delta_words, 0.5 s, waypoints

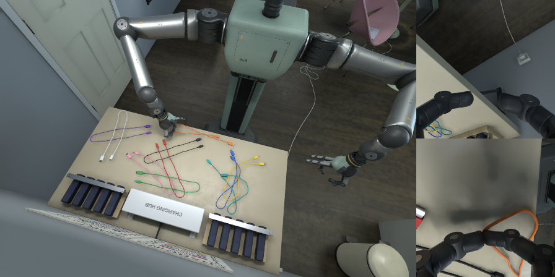R -152 946 535, 25 97 -2, 38 -8 92, 0, tips 0 -10 129, 23 88 140, 0 5 131, -23 88 140. L 574 828 246, -20 97 -15, 58 0 -82, 25, tips 0 22 129, 23 -103 129, 0 -21 131, -23 -103 129. Base. Camera 966, 4 89 46, 100 -5 0

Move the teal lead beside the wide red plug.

R left 4 down 12 near 4 tipaway 0t500502498i500500500m500496497r500499500 L right 0 close 1t500500501i500499500m500500500r500500500 B500500500
